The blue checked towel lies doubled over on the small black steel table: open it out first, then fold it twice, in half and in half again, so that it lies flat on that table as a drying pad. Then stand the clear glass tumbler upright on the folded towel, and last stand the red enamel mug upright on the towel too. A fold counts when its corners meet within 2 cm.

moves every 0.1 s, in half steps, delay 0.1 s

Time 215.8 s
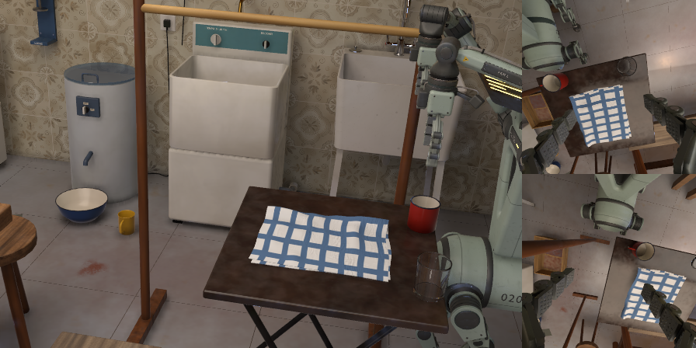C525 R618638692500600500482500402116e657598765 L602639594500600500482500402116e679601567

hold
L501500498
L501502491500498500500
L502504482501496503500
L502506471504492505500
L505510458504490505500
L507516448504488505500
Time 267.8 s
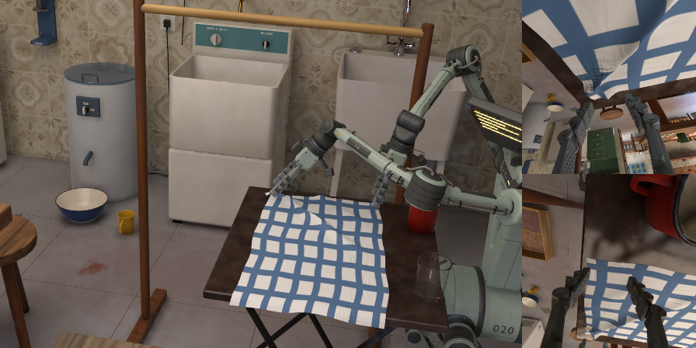C525 R593707675476597504483500402070e657619735 L521707684442581511483500402060e608670610

R500524500 L500524500
R500518500 L501518498
R500514500 L500512500
R500512500 L500510500
R500510500 L500510500
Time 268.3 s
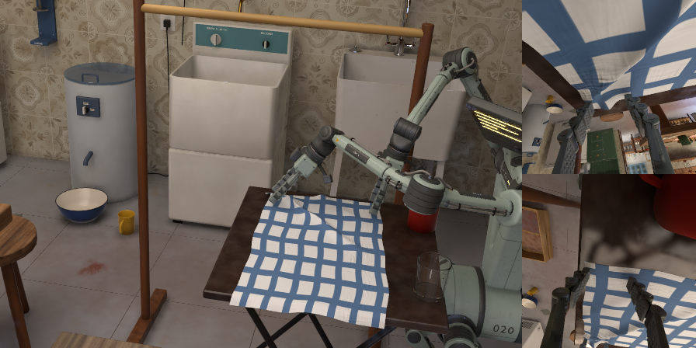C525 R593713675476597504483500401070e656621735 L521712684442581510483500402060e607672610

hold
hold
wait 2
R500504500
R500504500500500500490 L500504500501500498490
R500502496500500500490 L500504496501500498490
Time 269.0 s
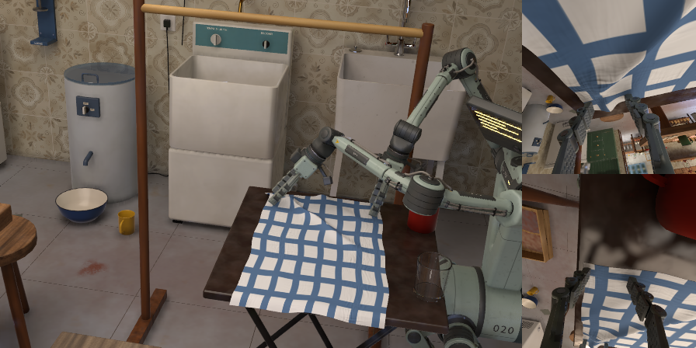C525 R593713675476597505483500401070e655621734 L521712684442581510483500402060e607672609

R500500493500502500490 L499502490500500500490
R499500490 L499502490
R499500490498500499490 L499502490
R497502489498498499490 L498502492498500499490
R496502491500500500490 L496504491499500497490
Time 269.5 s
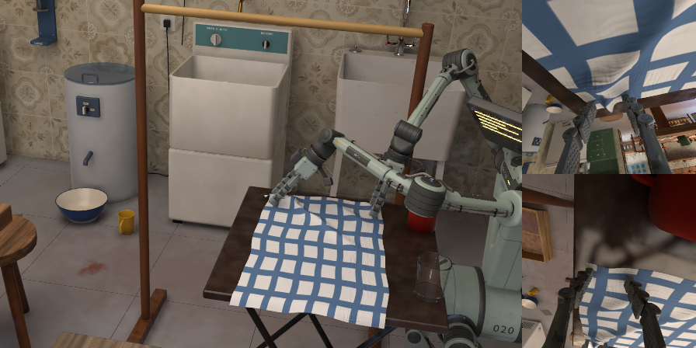C525 R593713673476597504482500402061e655621733 L521712682442581510483500402050e608672608

R496502491500500500490 L496504491501500498490
R497504489500500500490 L496506488500500500490
R497506489500500500490 L495506490500500500490
R496508491498500499490 L496508491500500500490
R497508493498500499490 L497508493498500499490
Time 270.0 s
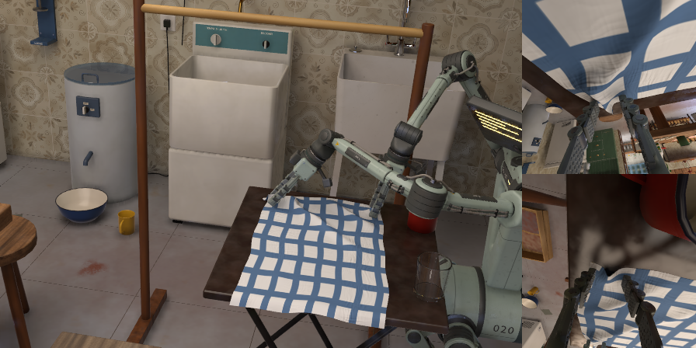C525 R592713670476597505482501402047e654622731 L520712679441580511482500402039e608673606

R499508497500498500490 L497508498499500497490
R500508500500498500490 L497508501501500498490
R500508500500500500490 L500508500500500500490e501496498
R498508499500500500490 L500508500500500500490e500496500
Le499498502
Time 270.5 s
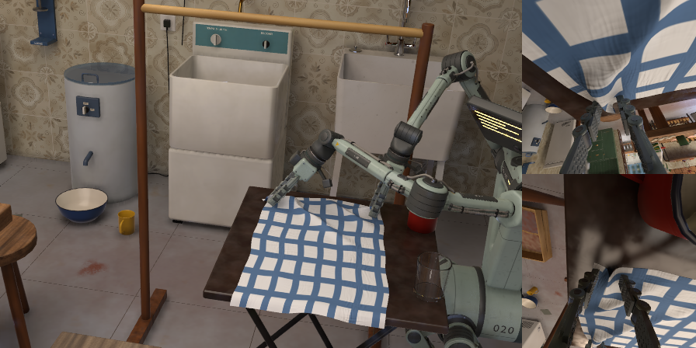C525 R592713670476597505482500402037e654622730 L520712679441580510483500402027e608672606

R500508500498500499490 L499508502499500497490
R500510500498500499490 L499508502499500497490
R500508500500500500490 L499508502501500498490
R500508500501500498490 L500508500501500498490
R499508502501500498490 L500508500500502500491
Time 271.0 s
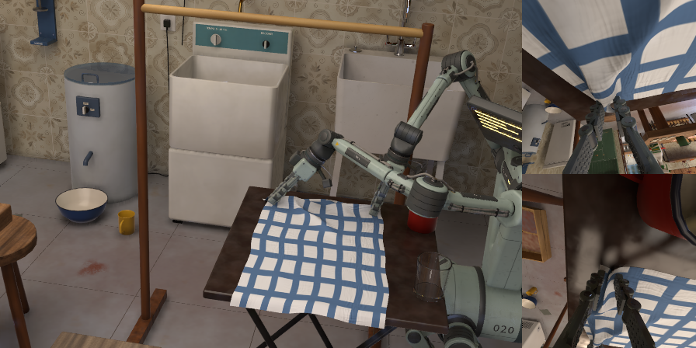C525 R592713670476597504482500402021e654622731 L520712679442581510483500401009e608672606

R499508502500500500490 L497506501500502500495
R499508502500498500490 L497506501498500499495
hold
R500508500501500498491
R500508500501500498494 L500504500501500498500
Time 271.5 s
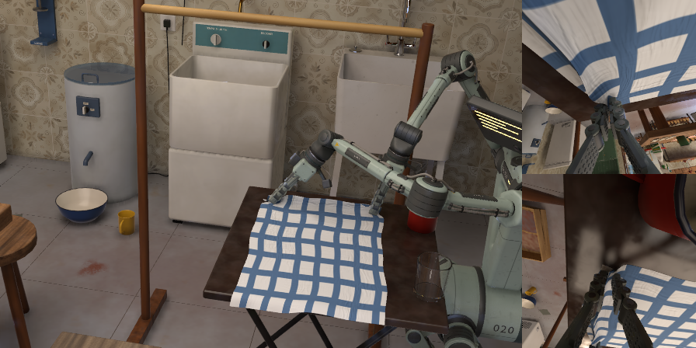C525 R592713670476597504482500402011e654622731 L520713679442581510482499402003e608672606

R500508500500500500494
R500508500500500500495
hold
hold
hold
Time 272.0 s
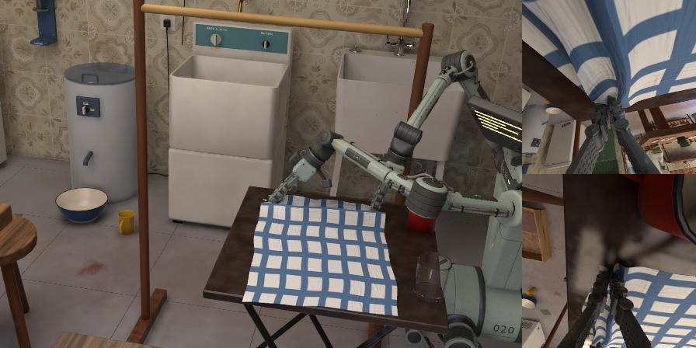C525 R592713670476597504482500402004e654622731 L520713679442581510482500402003e608672606

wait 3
R500500500e506498494 L499500502
R500492500 L499494502
R500486500 L500486500
R500482500 L500482500
R501480498 L500482500
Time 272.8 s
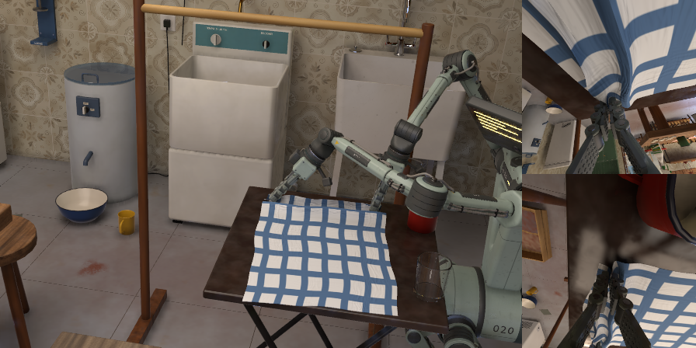C525 R592710670476597504482500402003e655621731 L520710679442581510482500402003e608671606

R502478497 L500480500
R502468497496500502500 L500470500501500503500
R503456495495500504500 L503458499501500506500
R504440493495500504500e522482509 L504442500501500506500
R505432492495500504500e525482509 L503434499500500504500
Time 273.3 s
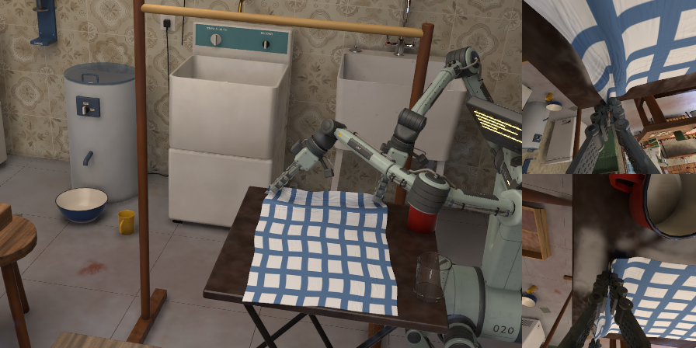C525 R593700669474596501483497402003e659618733 L521700679440579511482500402003e609667606

R506436494495500504500e522484509 L503438499500500504500
R504448493496500502500 L503450499
R503470495497500501500 L501470498502500501500
hold
hold
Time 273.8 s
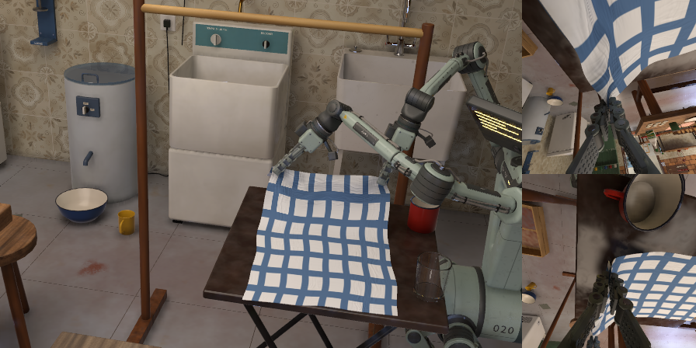C525 R594688667472596498483493402003e662616735 L521689679438578511482500402003e610663607

hold
hold
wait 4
R500492500e503490499 L500492500e503486499
R500478500e503478499 L500478500e503472499
R500464500e500466500 L502462501e502462501
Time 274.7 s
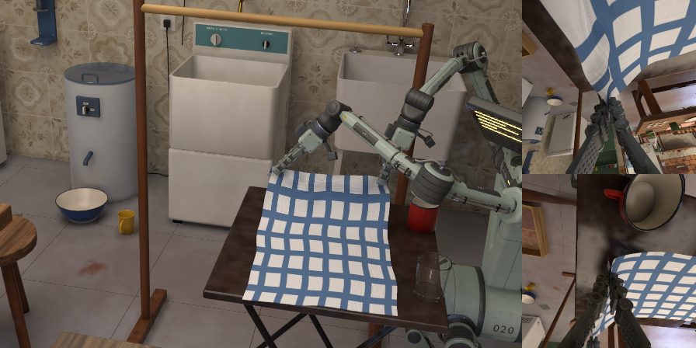C525 R594687667472596498483493402003e663614735 L521688678438578511482500402003e611660607

R500454500e502460501 L502456501e499458502
R500450500e502458501 L500452500e501456503
R500454500e502460501 L500454500e499458502
R500460500e500460500 L500458500e500460500
R500462500e500460500 L500462500e500462500
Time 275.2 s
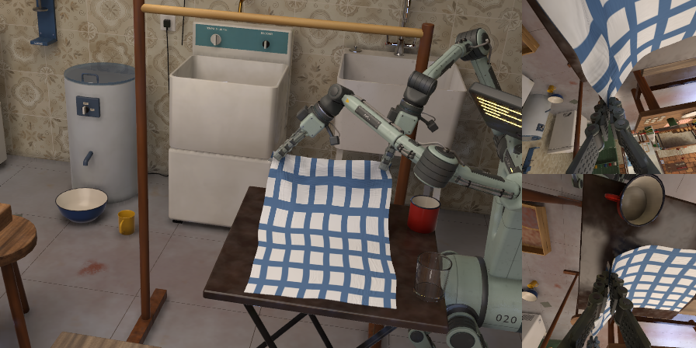C525 R594674667472596498483493402003e663602735 L521675679438578511482500402003e611648607

R500464500e500460500 L500464500e500462500
R500464500e500460500 L500462500e500462500
R500460500e499460502 L500460500e500460500
R500460500e499460502 L500460500e500460500
R500466500e500460500 L500466500e499462497
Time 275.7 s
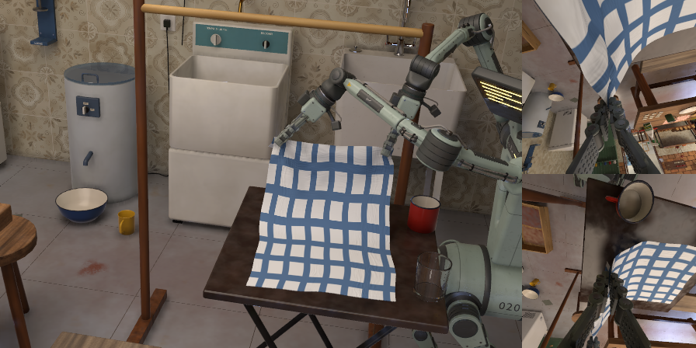C525 R594663667472596498483493402003e663591735 L521664679438578511482500402003e611637607

R500478500e498466499 L500478500e499470497
hold
hold
hold
hold
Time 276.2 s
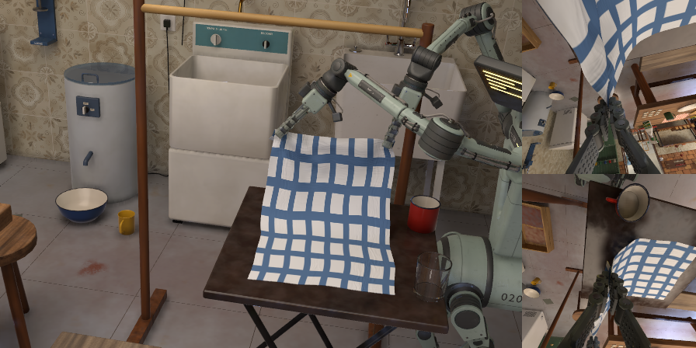C525 R594660667472596498483493402003e662587735 L521661679438578511482500402003e611634607

hold
hold
hold
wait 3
R501478503498500503500 L501478503501500503500
R504454505496500507500 L501454506500500507500
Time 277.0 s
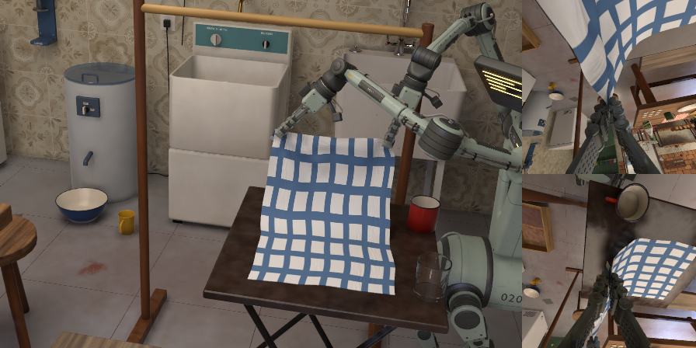C525 R594659667472596498483493402003e663587736 L521660679438578511482500402003e611633607

R507434507495502508500 L505432508501500510500
R506424506493502507500 L506422509501500510500
R505418508492500509500 L505420508502500508500e510464514
R506418509492500509500e518492528 L504420509501500510500e512462515
R505418508492502509500e515496526 L505418510503500511500
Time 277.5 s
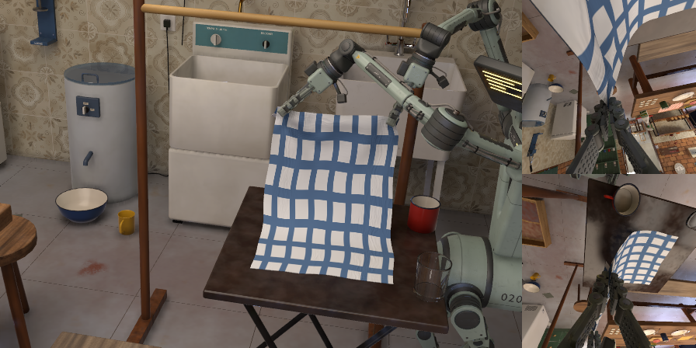C525 R595639669464593492483485403003e670583742 L522641681432572512482500402003e613625610

R504418509494502510500 L504418512503500511500
R505418510494502510500 L503418511503500511500
R506418513492502509500e507500523 L504418512503500511500
R505420515492502509500 L505420515501498510500
R503422518492502509500 L504420519500498512500
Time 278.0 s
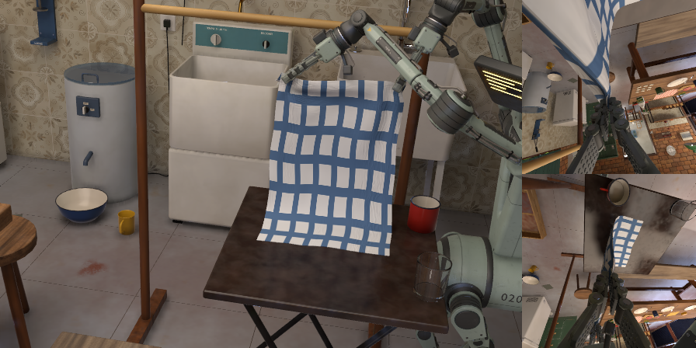C525 R597617672455588486483477404003e673582748 L524618684425565514482500402003e616616617

R506420518492502509500e506500518 L506420520502500513500e517466534
R506420520492502509500e503502518 L506422520503500511500e518466535
R503424521492502509500 L503424521503500511500e517470537
R504428519494502510500 L503428521502500513500e516474538
R505436515495502508500 L504438517501500510500e518478535
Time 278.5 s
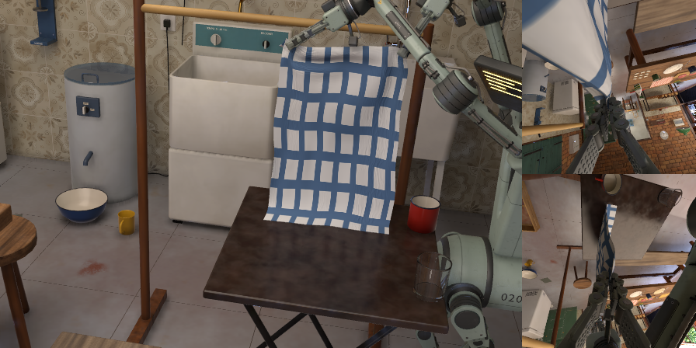C525 R598595678448583481483468407003e676581751 L525596690419557514483500401003e621608628

R503446511496502507500 L503446511502500508500
R502454508497502505500 L501452510501500506500
R502456508497502505500 L502454508501500506500
R503456507 L502456508500500507500
R503460507498500503500 L500462507500500507500
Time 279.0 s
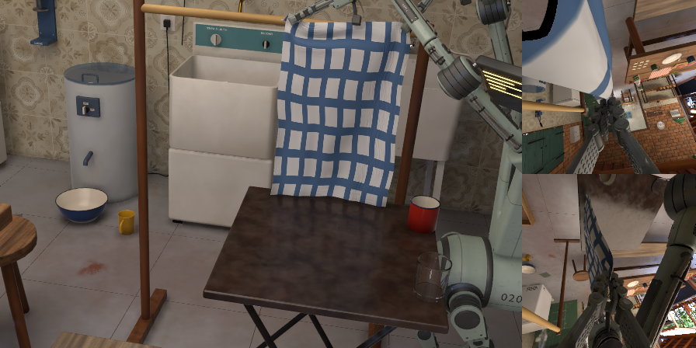C525 R599581681443579479484464408003e678580748 L526582693416552515483500402003e625603638

R501476503498500503500 L498478503
L499492502
hold
hold
hold
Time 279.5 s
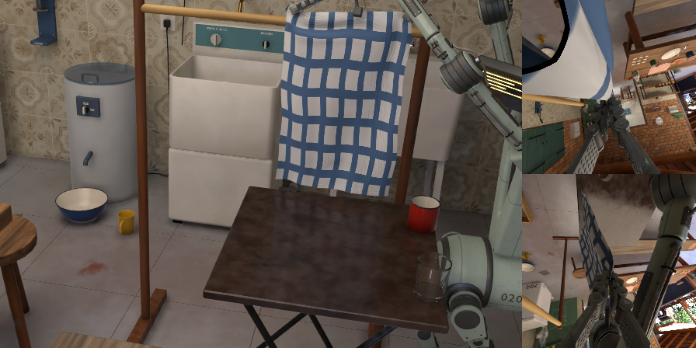C525 R599576682442578478484463409003e678580747 L526578693415550515483499402003e627602641

hold
hold
hold
hold
hold
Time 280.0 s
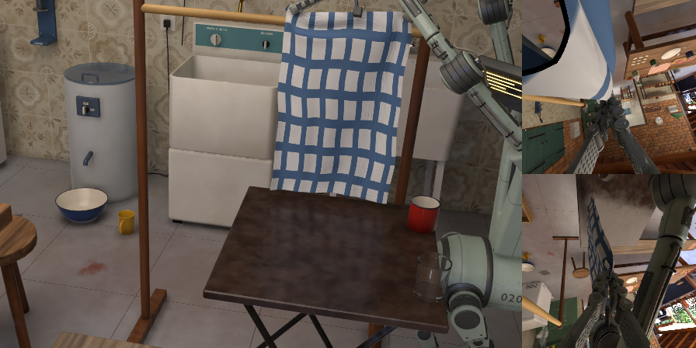C525 R599576682442578478484463409003e678580747 L526578693415550515483499402003e627602641

hold
hold
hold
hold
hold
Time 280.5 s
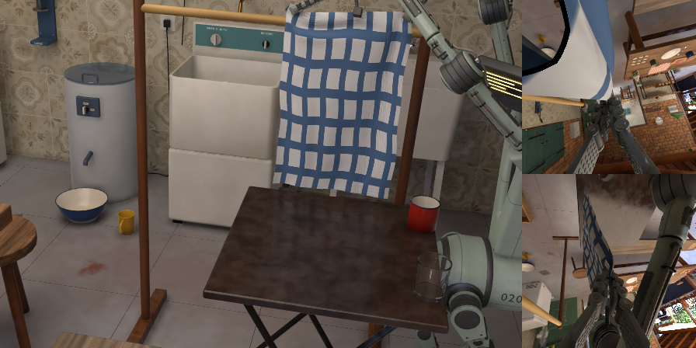C525 R599576682442578478484463409003e678580747 L526578693415550515483499402003e627602640

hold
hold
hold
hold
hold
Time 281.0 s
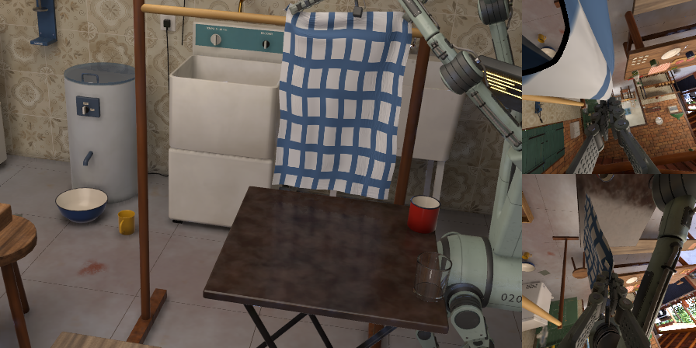C525 R599576682442578478484463409003e678580747 L526578693415550515483499402003e627602640

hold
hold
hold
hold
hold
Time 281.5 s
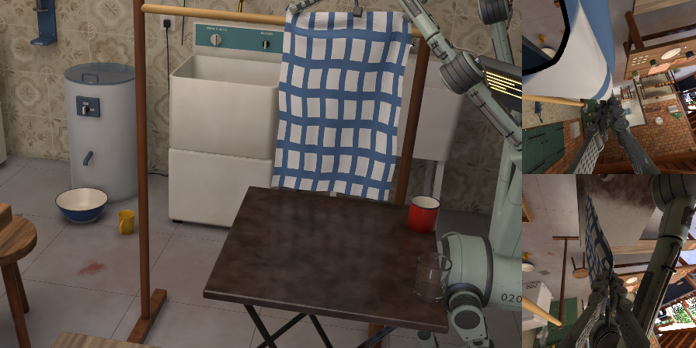C525 R599576682442578478484463409003e678580747 L526578693415550515483499402003e627602641

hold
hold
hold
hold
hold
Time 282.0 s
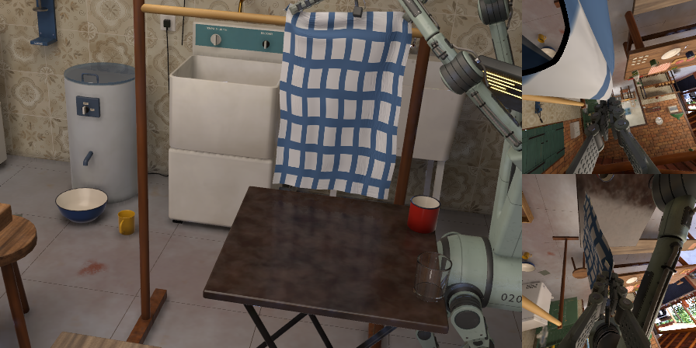C525 R599576682442578478484463409003e678580747 L526578693415550515483499402003e627602641

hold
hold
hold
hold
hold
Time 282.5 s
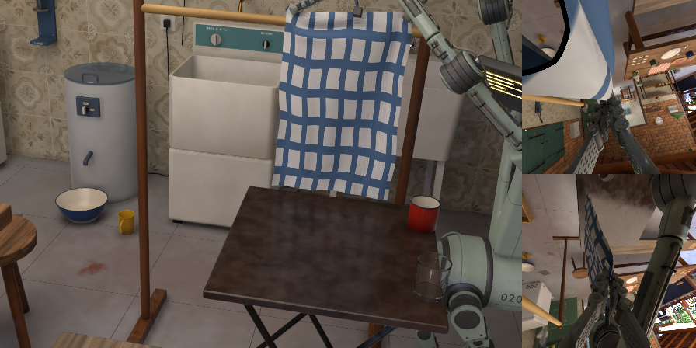C525 R599576682442578478484463409003e678580747 L526578693415550515483499402003e627602641

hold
R501502498 L499502497
R498514492 L498514492501500498500
R496526483 L496526483500500496500
R495532478 L493532477
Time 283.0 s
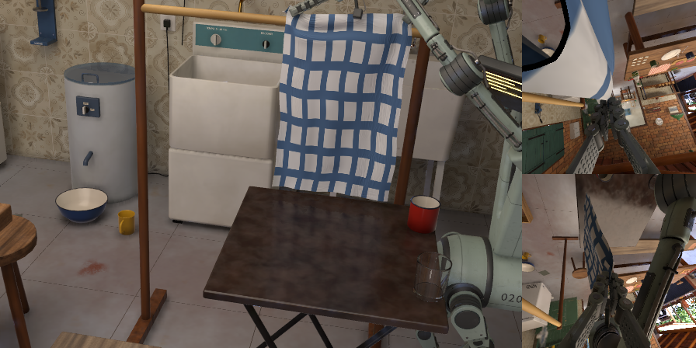C525 R599580680442578478484463409003e677580748 L526581692415551515483500401003e625603637

R496530476 L494530475499500497500
R496532469497500501500 L494532468499500494500
R494536461494500499500e496500495 L494536461
R490544451493500500500e495502490 L490544449500500496500
R491548443493500500500e489504488 L488548440499500494500e492520434
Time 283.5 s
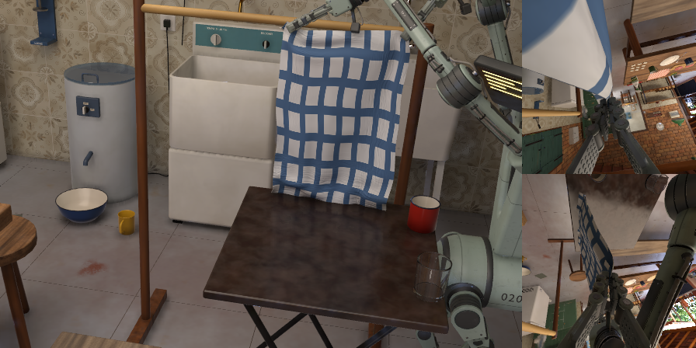C525 R597590670442577475484459410003e676581747 L524591682417554514483500401003e621608622

R489550442493498500500e484504483 L488550440499500494500
R491548443493498500500 L489548442500500496500
R490548444493500500500 L491546443500500496500
R489544446493500500500 L490542444499500494500
R491542450491498499500 L490540449
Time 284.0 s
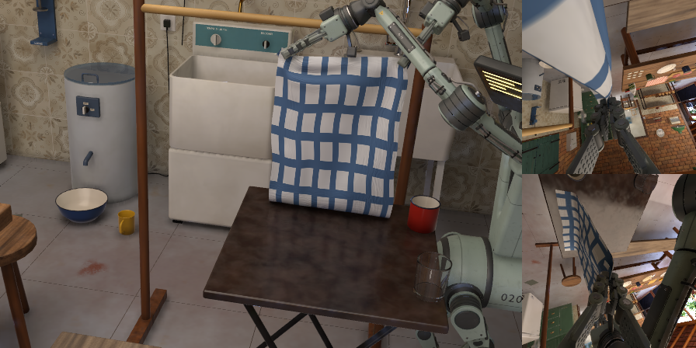C525 R594603654442576470484454413003e672582742 L521604665419557514483500401003e620615606

R493540451490498501500 L490542451498500496500
R492540453492500502500 L491540450499500494500e505520458
R490540451492500502500 L492538448e507518459
R491540450490498501500 L491540447500500496500
R493542451491498499500e491506473 L488542450499500494500
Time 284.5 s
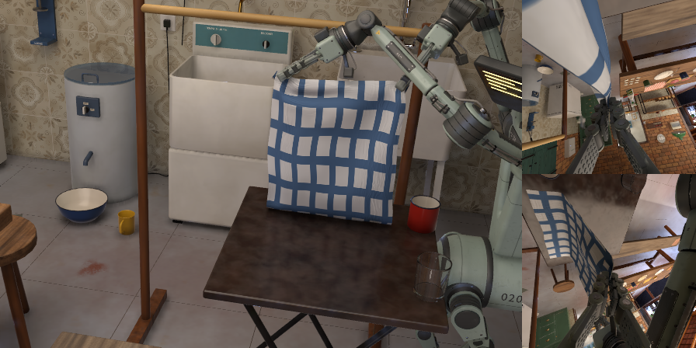C525 R592614640442573464485446417003e667584736 L518615651421560514483500401003e621622594

R492540453493500500500 L490540451
R493540451492500502500 L493540451499500497500
R491540450492500502500 L491540450500500496500
R491540454492500502500 L490538451499500494500
R492534460493498500500 L491532457
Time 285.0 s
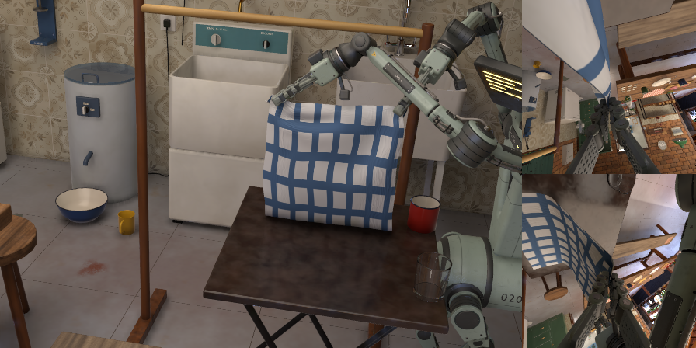C525 R589626627441569458486440421003e665586727 L516626637424563513483500401003e622629585

R496526469494498501500 L494524468499500497500
R498512485 L498514485
R500502496
hold
hold
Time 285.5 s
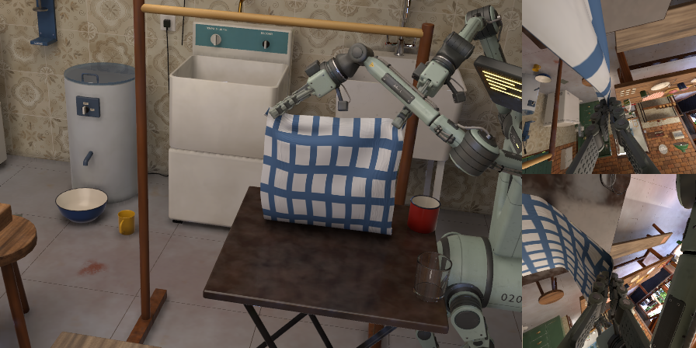C525 R588629622441568456487438422003e663587725 L515629633425564513483500401003e623631583

L499500497
hold
L500500500
R500500500
R500502500 L500502500
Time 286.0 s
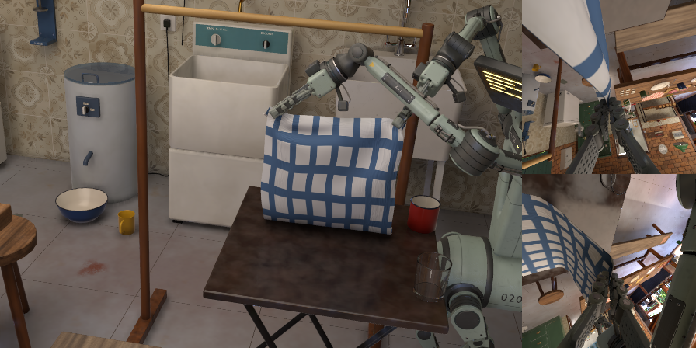C525 R588629622441568456487438422003e663587725 L515630633425564513483500401003e623631583

R500510500e503508499 L500510500e504504498
R500524500e503522499 L500524500e504520498
R500538500e501536498 L500538500e502536497
R498548499e500540500 L498550499e500544496
R500548500e500540500 L500548500e500544496
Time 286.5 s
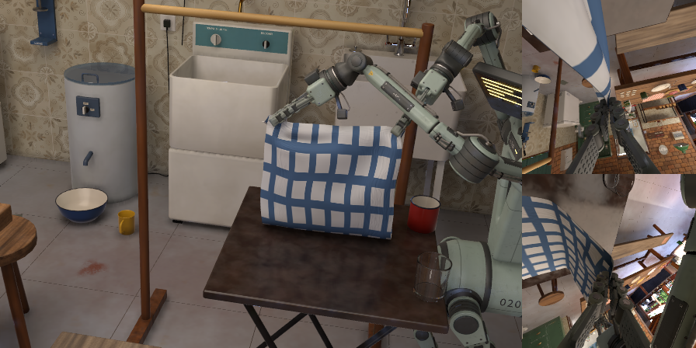C525 R588638622441568456487438422003e664594725 L515638633425564513483500401003e623638582

R500544500e500540500 L500542500e501542498
R500540500e500540500 L499538502e500540500
R500538500e500540500 L499538502e500540500
R500538500e500540500 L500538500e501540498
R502538501e500540500 L500540500e501540498
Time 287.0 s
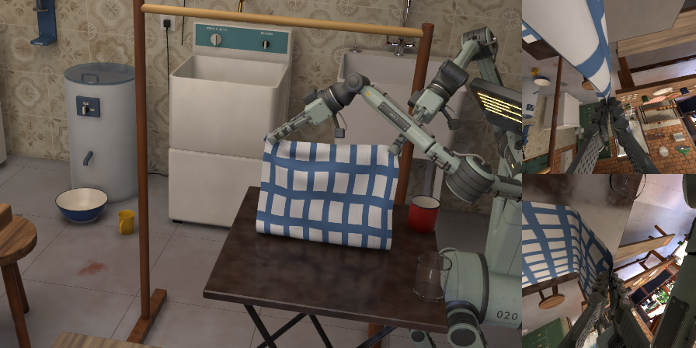C525 R588649622441568456487438422003e664605725 L515649633425564513483500401003e623649582

R500538500e500540500 L500538500e501540498
R500538500e500540500 L500538500e501540498
R500532500e500540500 L500532500e501536503
R500520500e500532500 L500518500e500526504
Re500514500
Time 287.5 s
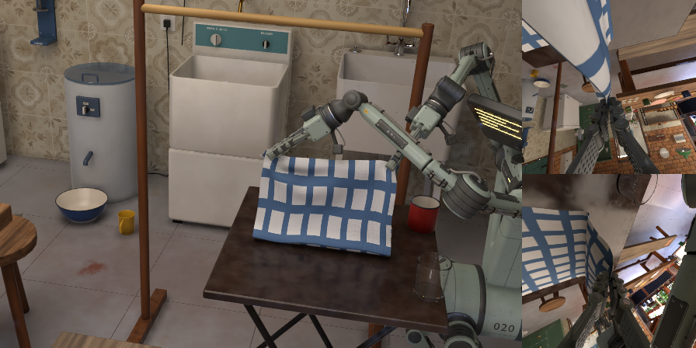C525 R588658622441568456487439422003e664616725 L515658633425564513483500401003e623659583

hold
hold
hold
hold
hold
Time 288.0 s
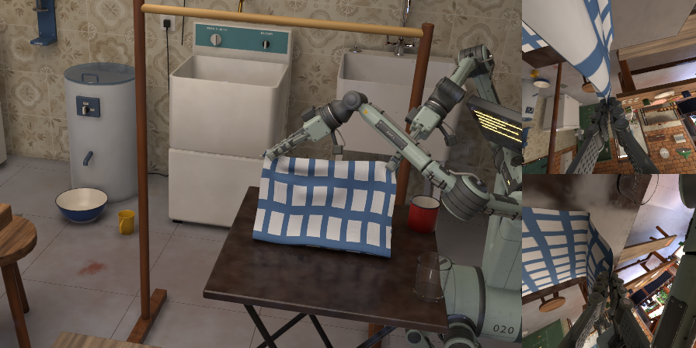C525 R588658622441568456487438422003e664616725 L515658633425564513483500401003e623659583

hold
hold
hold
hold
hold
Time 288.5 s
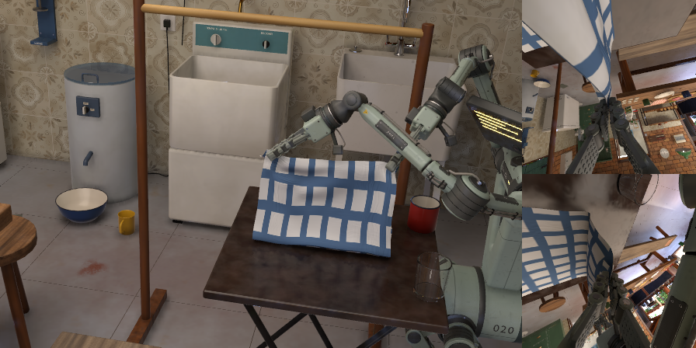C525 R588658622441568456487438422003e664616725 L515658633425564513483500401003e623659583

hold
hold
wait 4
R502522501500498496500 L501524503499500497500
R502544504502496489500 L501546506500502493500
R504560509503494488500 L500562512499502490500
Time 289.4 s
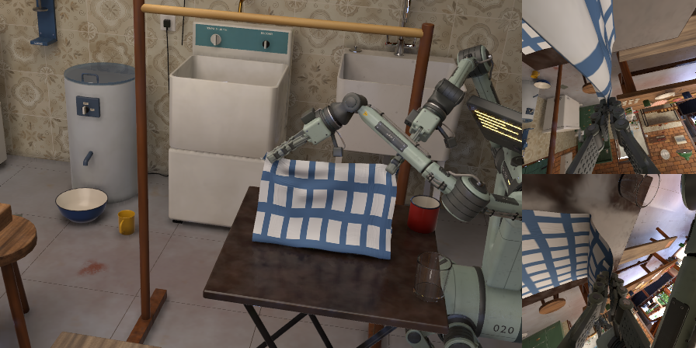C525 R589663623444570456486439422003e661617726 L515663633426566513482500402003e623661582

R507562516507492488500 L502562520501500491500
R508556529517492484500 L506558532506500490500
R507552538523494482500 L508554540511500490500e492512505
R509548543528494482500e482516498 L509552550511502490500
R511548547529494483500e487512494 L509550550511502490500
